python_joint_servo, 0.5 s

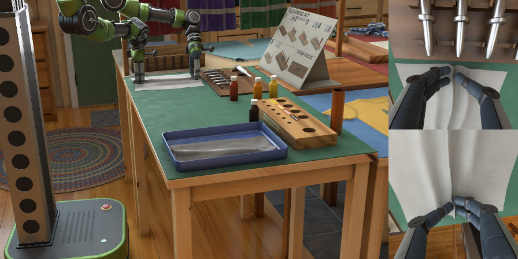R joints -54 11 70 29 -54 129, 338 201 816, -1 -3 -100, 5 -100 3, 2, tips 0 -8 143, 12 10 145, -12 12 145. L joints 6 22 55 39 -82 79, 581 211 816, 0 2 -100, 6 -100 -2, 7, tips 0 11 144, 12 -13 146, -12 -13 146. Torso joints 748. Base. Camera 325 -1885 1389, 11 93 -36, 99 -13 -3
right.servo_j([-0.938, 0.198, 1.223, 0.510, -0.942, 2.256])
right.gripper.move(0.002)
right.move_thumb(0.000, -0.008, 0.143)
right.move_index(0.012, 0.010, 0.145)
right.move_middle(-0.012, 0.012, 0.145)
left.servo_j([0.111, 0.382, 0.960, 0.684, -1.424, 1.385])
left.gripper.move(0.007)
left.move_thumb(0.000, 0.011, 0.144)
left.move_index(0.012, -0.013, 0.146)
left.move_middle(-0.012, -0.013, 0.146)
torso.move(0.748)
base.move(0.000, 0.000, 0.000)

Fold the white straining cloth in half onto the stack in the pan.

right.servo_j([-0.938, 0.199, 1.214, 0.512, -0.936, 2.253])
right.gripper.move(0.000)
right.move_thumb(0.000, 0.009, 0.134)
right.move_index(0.012, -0.005, 0.139)
right.move_middle(-0.012, -0.005, 0.139)
left.servo_j([0.112, 0.384, 0.945, 0.685, -1.415, 1.377])
left.gripper.move(0.000)
left.move_thumb(0.000, -0.010, 0.133)
left.move_index(0.012, 0.005, 0.138)
left.move_middle(-0.012, 0.005, 0.138)
